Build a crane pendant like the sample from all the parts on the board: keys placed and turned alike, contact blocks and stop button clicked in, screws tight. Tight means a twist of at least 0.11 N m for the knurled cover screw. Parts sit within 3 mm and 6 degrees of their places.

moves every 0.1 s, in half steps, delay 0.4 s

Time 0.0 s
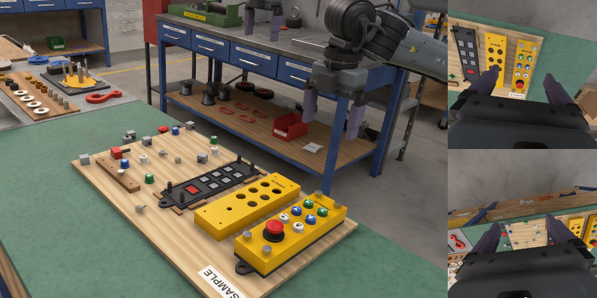C527 R530556549500600500567500426094e554458612 L557576431500600500567500426094e640551452

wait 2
R500504496497498501500
R498508487495496501500
R498510480493492500500
R497514473489490503500e494528506
R497518466486488504500e493540512
R498520457484484504500e491546511
R496522449480484507500e492550509
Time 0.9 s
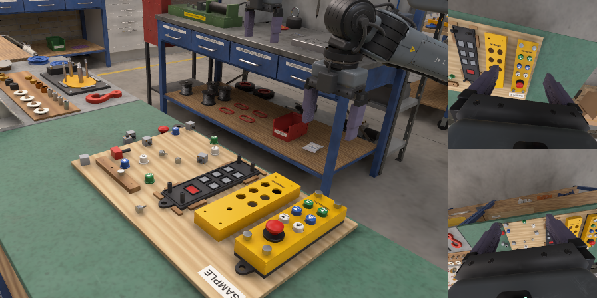C527 R530557547499600497569498427094e554459613 L557576431500600500567500426094e640551452

R495522441476484509500e496556511
R495522437475482511500e495566509
R494520431474482513500e497576510
R493518426473484514500e496580507
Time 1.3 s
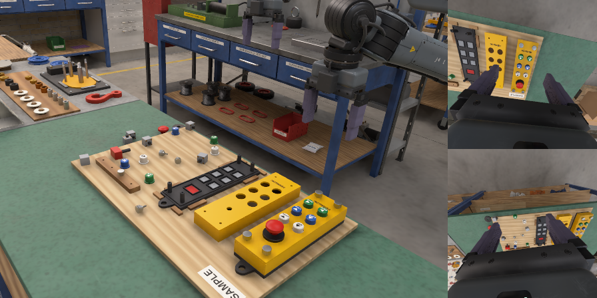C527 R529561538497599486576493436094e552467614 L557576431500600500567500426094e640551452

R493514422472486516500e501582503
R492510423471488518500e508586502 Le500498500
R490504422470490519500e513592501
R485502424471494522500e517592494
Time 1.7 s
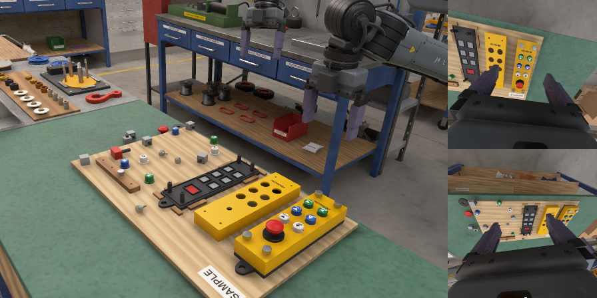C527 R528566524492594466585488448094e551482617 L557576431500600500567500426094e640551452

R485504431473498521500e522600490
R485498435475502522500e530600488
R482496443480506523500e536598482
R480498451482510522500e543598479
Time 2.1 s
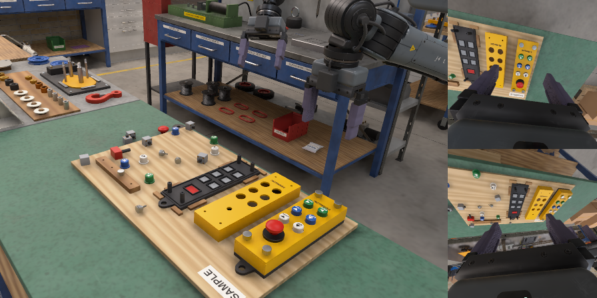C527 R526568507484582446590490459094e552501617 L556576431500600500567500426094e640550452

R479500460484514519500e549596473
R481502470488516516500e555592470
R481506477492518514500e560588466
R483514485497520510500e563582460
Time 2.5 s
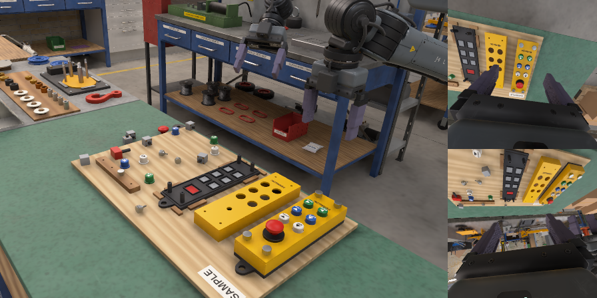C527 R522567493469568433591499458094e558523614 L557576431500600500567500426094e640551452

R488518493500520507500e566576455
R492522498502520504500e570570453
R498528503505520499500e571562451
R503532506508520495500e569552450
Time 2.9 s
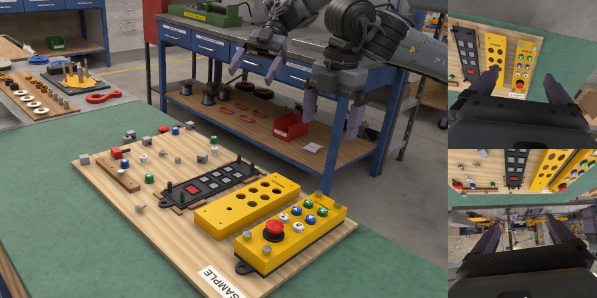C527 R518569487454559433584505446094e570544607 L557576431500600500567500426094e640551452

R509536508510518492500e567546449
R515538509511514490500e565538448
R521538508512512488500e563532452
R525538508511512486500e558524453
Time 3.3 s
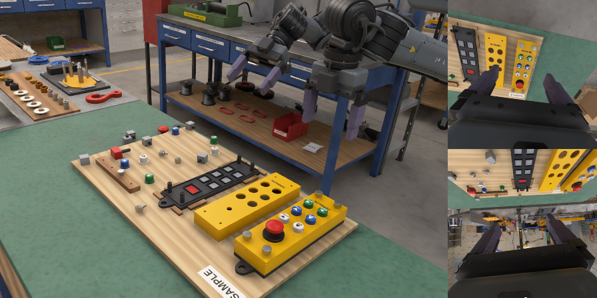C527 R516574487444560443575508434094e585559596 L557576431500600500567500426094e640551452

R531536507510508483500e554518455
R532532505509506485500e548514459
R530530504509504485500e543512463
R531528502507504483500e537508464
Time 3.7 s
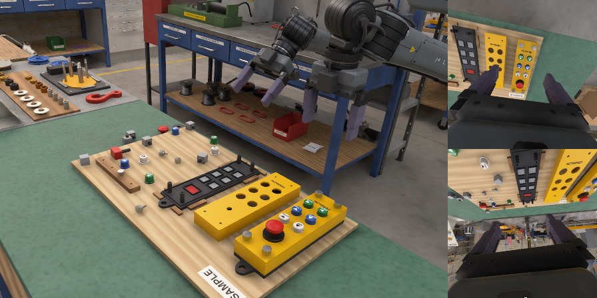C527 R521584489445571456568507427094e603570582 L557576431500600500567500426094e640551452

R527522502505502487500e533504471
R525520501504500489500e528504477
R522516502505500491500e520502482
R516512500504500493500
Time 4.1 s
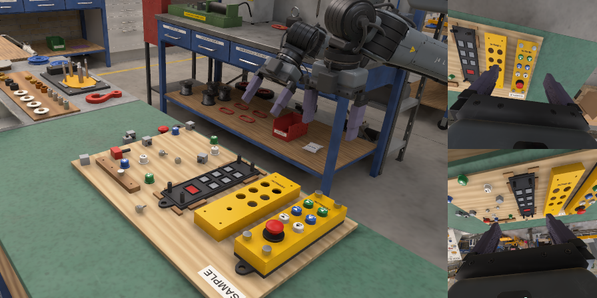C527 R528590490452579461566504425094e611572575 L557576431500600500567500426094e640551452

R513508498501500494500
hold
hold
hold
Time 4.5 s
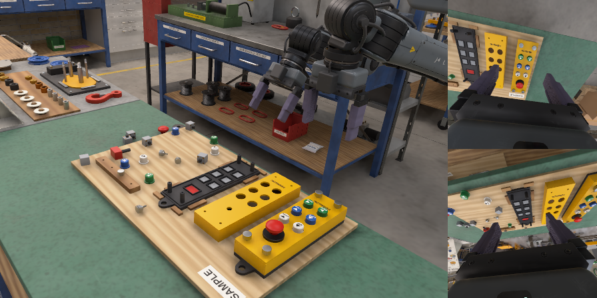C527 R533594490459584464566501425094e618573570 L557576431500600500567500426094e640551452

hold
B502495502
B506485507
B511474512
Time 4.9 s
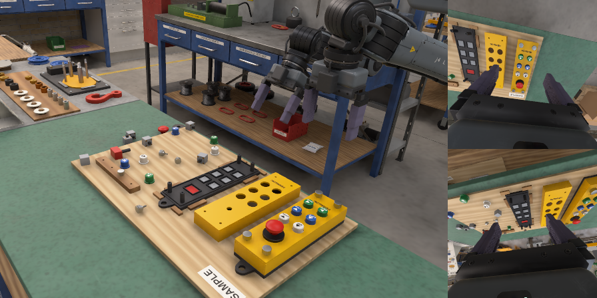C527 R534595490460585465566500425094e620573568 L557576431500600500567500426094e640551452

B516464516
B520456520
B523450523
B524445525
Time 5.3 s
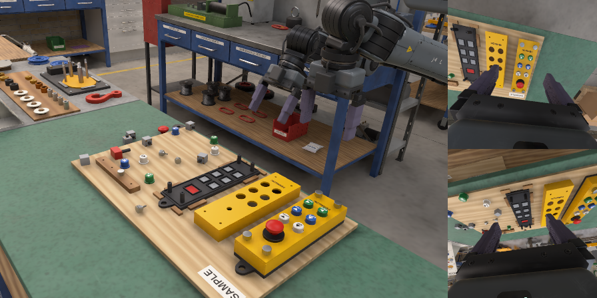C527 R529595490461585464568500426094e613573570 L553576431500600500568500427094e635551455

B525443526
B526443526
B525445526
B523449524
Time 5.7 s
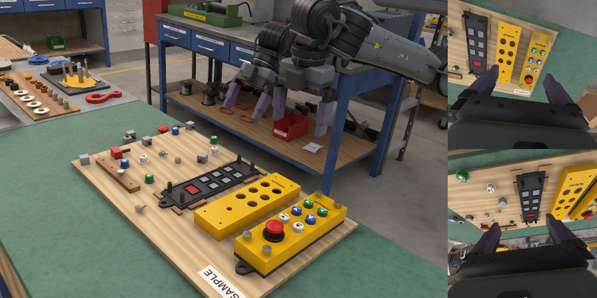C527 R512595490463585462572500430094e595573574 L539576433500600500572500431094e623551460

B520455521
B516463517
B512473512
B508483508
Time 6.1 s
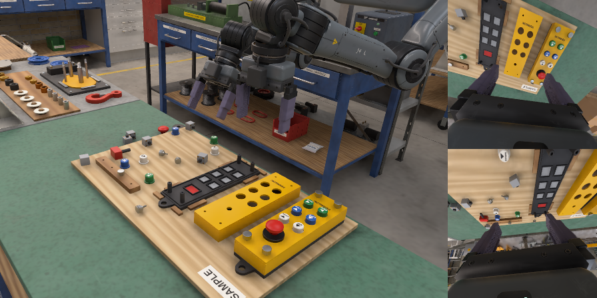C527 R489595489466585459577500437094e565573579 L521576435500600500578500437094e602551468

hold
hold
hold
hold
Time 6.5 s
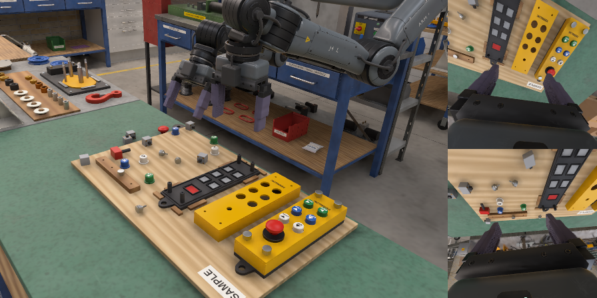C527 R476595488468585457580500440094e545573581 L510576435500600500581500441094e588551472

hold
hold
hold
R478516517516504489460
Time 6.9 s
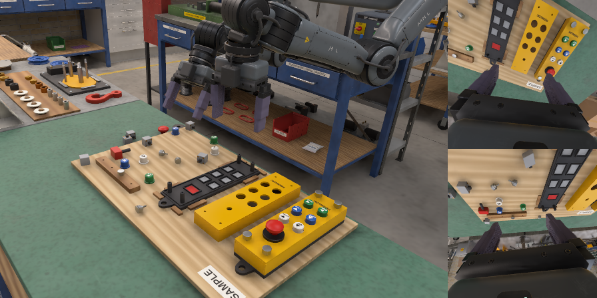C527 R476595487469585457580500441094e543573581 L510576434500600500581500441094e587551473

R453532537529510478460
R433542546534514474460
R418550561536518475500
R407552563524520484460
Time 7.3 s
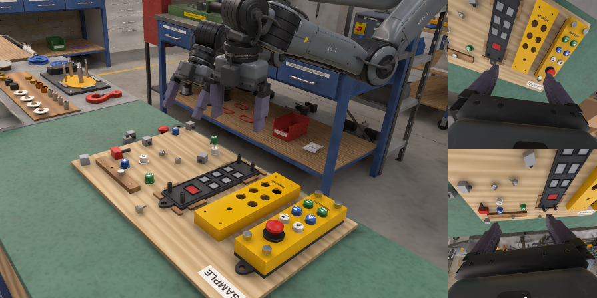C527 R474597489471588462580500439094e544573577 L510576435500600500581500441094e587551473

R404552560510520494466
R407552559504520498500
R407552559505520496500
R408550557511518486500
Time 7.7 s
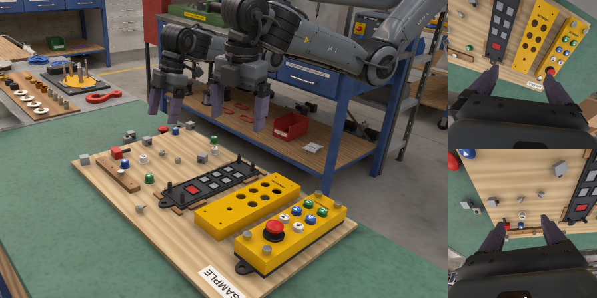C527 R459605499483597484573501431067e537573565 L510576434500600500581500441094e587551473

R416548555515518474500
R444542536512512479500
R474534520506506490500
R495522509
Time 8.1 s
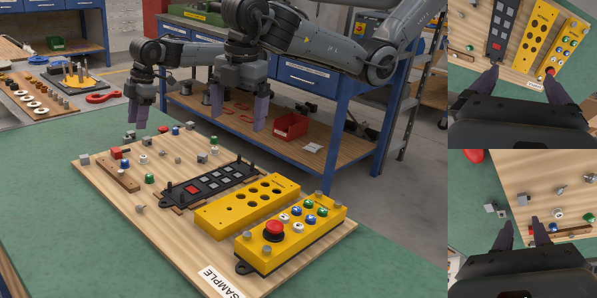C527 R438618512487599492562502422040e525572563 L510576434500600500581500441094e587551473

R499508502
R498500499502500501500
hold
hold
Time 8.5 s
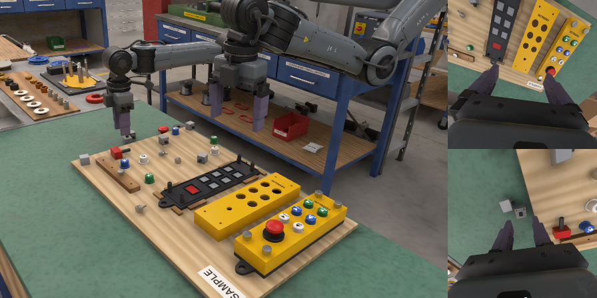C527 R428626520500600499556499417040e510567558 L510576434500600500581500441094e587551473

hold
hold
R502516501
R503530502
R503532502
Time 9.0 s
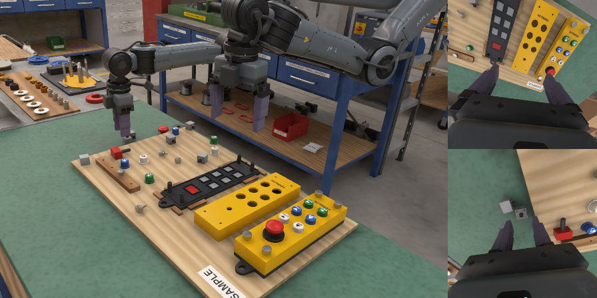C527 R428627520500600500556500417040e509567559 L510576434500600500581500441094e587551473

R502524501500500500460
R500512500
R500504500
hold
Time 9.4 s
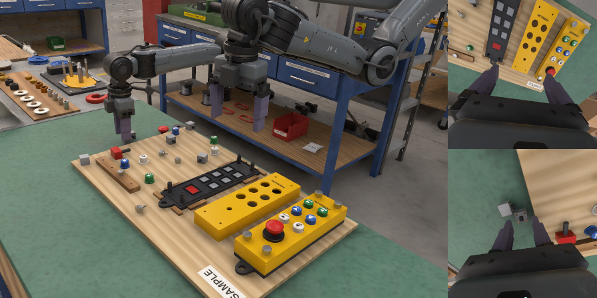C527 R428631520500600500556500417040e509567559 L510576434500600500581500441094e587551473

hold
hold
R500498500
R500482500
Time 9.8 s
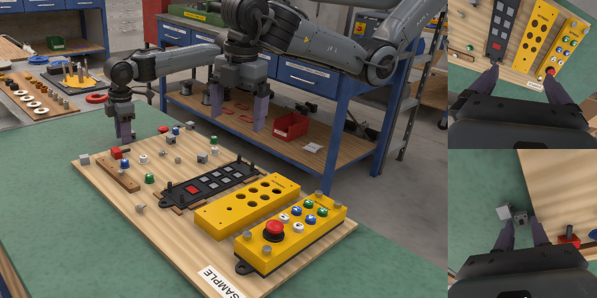C527 R428633520500600500556500417029e508567559 L510576434500600500581500441094e587551473

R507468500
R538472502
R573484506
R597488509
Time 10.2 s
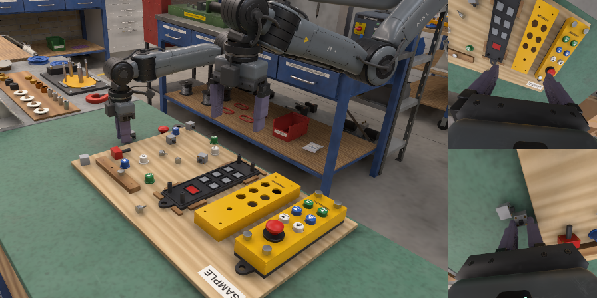C527 R428633520500600500556500417023e509567560 L510576434500600500581500441094e587551473

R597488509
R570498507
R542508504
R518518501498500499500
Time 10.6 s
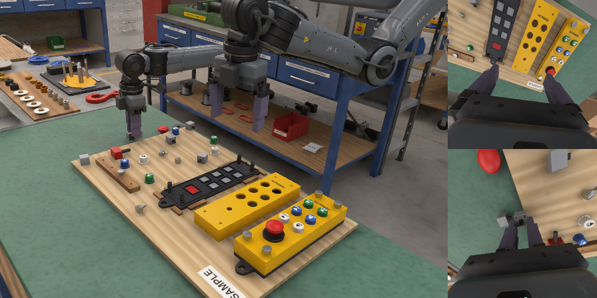C527 R439627521500600500556500417023e517570561 L510576434500600500581500441094e586551473

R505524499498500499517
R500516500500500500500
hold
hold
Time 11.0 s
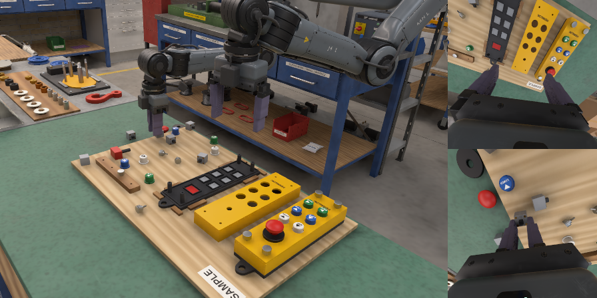C527 R453627522500600500556500417023e531573566 L510576434500600500581500441094e587551473

hold
hold
R500496500
R500474500
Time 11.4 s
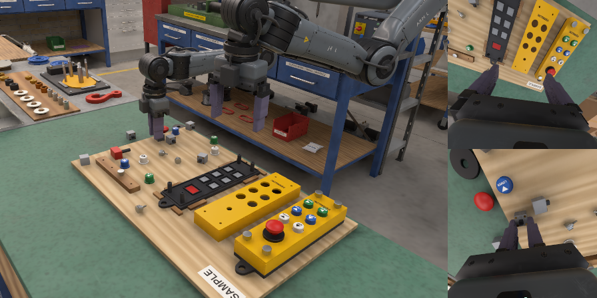C527 R453630522500600500556500417037e532573567 L510576434500600500581500441094e587551473

R500454500500504500500
R502462501500530500500
R503484502500560500500
R505496503500574500500
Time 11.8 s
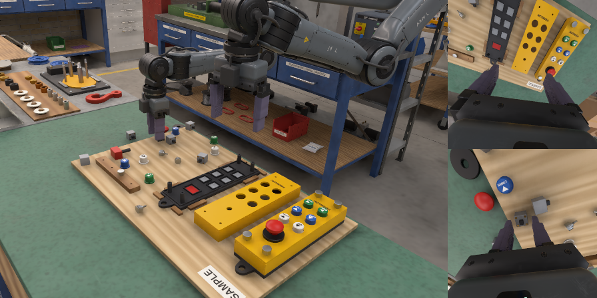C527 R453629522500600500556500417040e532573567 L510576434500600500581500441094e587551473

R504496505500580500500
R503494502498582499500
R503494502498580499500
R505494503501580498500
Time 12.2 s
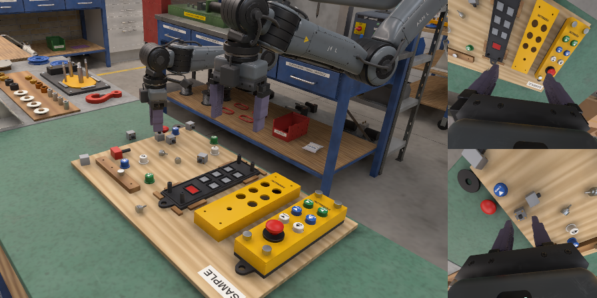C527 R454622522500600500528500404040e532573567 L510576434500600500581500441094e587551473

R505494503501580498500
R505496503500578500500
R505498503500572500500
R502508504500548500500
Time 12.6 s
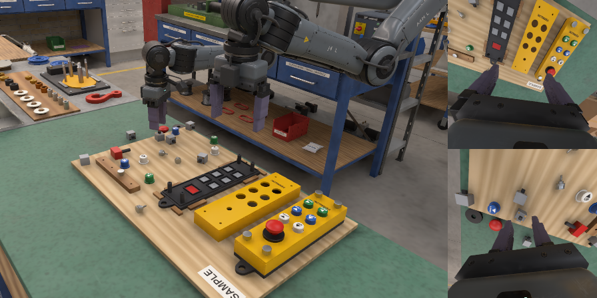C527 R455621523500600499466499406040e532573570 L510576434500600500581500441094e587551473

R500518500500522500500
R500514500500508500500
R500504500
hold
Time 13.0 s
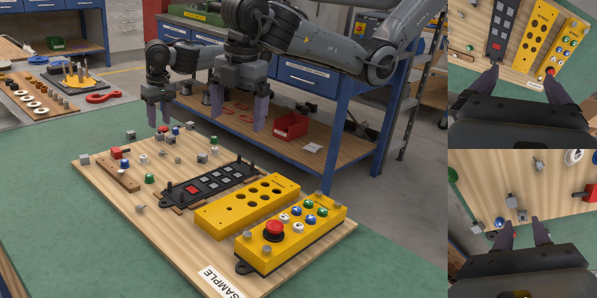C527 R456621524500600500421500439040e529573573 L510576434500600500581500441094e587551473

hold
hold
hold
hold
